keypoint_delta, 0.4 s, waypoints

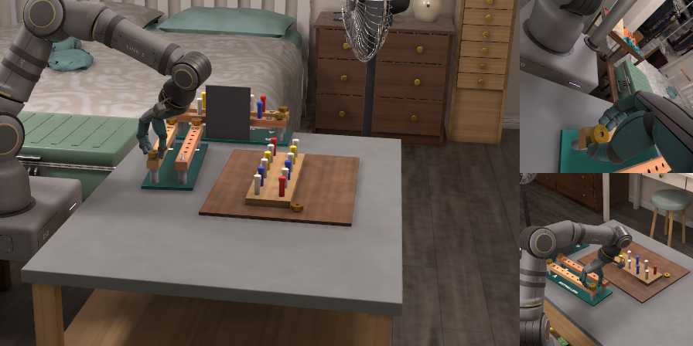R -211 582 1724, 0 100 0, -73 0 69, 28, tips 12 19 105, 18 59 105, 4 59 105. Base. Camera 662, 1 34 94, 100 -2 0

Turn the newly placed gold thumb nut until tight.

R500500500492499502506499498t501505500i500497501m500497501 B500500500
